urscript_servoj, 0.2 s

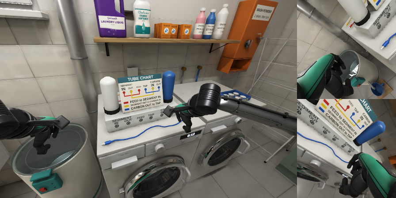R joints 78 70 -65 129 52 -85 54, 477 -245 115, 0 -17 -99, 100 0 0, 17, tips 17 24 106, 17 69 108, 6 43 74, -10 40 66, -21 39 59. L joints 55 62 -40 129 46 -94 46, 477 243 115, 0 17 -98, -100 0 0, 17, tips 17 -24 106, 17 -69 107, 6 -44 74, -10 -40 66, -21 -39 60. Torso joints 226. Base. Camera 157 -20 451, 84 -19 -50, -21 -98 3
servoj([1.3620, 1.2146, -1.1387, 2.2594, 0.9083, -1.4900, 0.9340]) # right
rq_move(209) # right
set_thumb([0.017, 0.024, 0.106]) # right
set_index([0.017, 0.069, 0.108]) # right
set_middle([0.006, 0.043, 0.074]) # right
set_ring([-0.010, 0.040, 0.066]) # right
set_little([-0.021, 0.039, 0.059]) # right
servoj([0.9576, 1.0816, -0.6933, 2.2553, 0.7992, -1.6377, 0.8088]) # left
rq_move(209) # left
set_thumb([0.017, -0.024, 0.106]) # left
set_index([0.017, -0.069, 0.107]) # left
set_middle([0.006, -0.044, 0.074]) # left
set_ring([-0.010, -0.040, 0.066]) # left
set_little([-0.021, -0.039, 0.060]) # left
set_torso([0.226])
set_base([0.000, 0.000, 0.0000])

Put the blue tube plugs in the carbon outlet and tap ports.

servoj([1.3626, 1.2143, -1.1384, 2.2617, 0.9079, -1.4920, 0.9355]) # right
rq_move(208) # right
set_ring([-0.010, 0.040, 0.067]) # right
servoj([0.9561, 1.0846, -0.6916, 2.2571, 0.8009, -1.6363, 0.8093]) # left
rq_move(208) # left
set_index([0.017, -0.070, 0.107]) # left
set_middle([0.006, -0.044, 0.075]) # left
set_base([0.022, -0.043, 0.0393])
